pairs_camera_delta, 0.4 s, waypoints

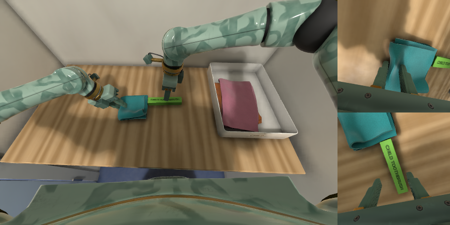R -7 -87 511, -14 48 87, 8 -87 49, 56. L -217 -30 554, 42 35 84, 90 -28 -33, 25. Base. Camera 485, 0 -50 -86

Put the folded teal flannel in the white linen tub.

R: position x=+0 y=-1 z=+1 | L: position x=+5 y=+0 z=+3 rotation rx=+0.7 ry=+5.5 rz=-3.2 grip=-1 | base forward=+0 left=+0 turn_left=+0.0
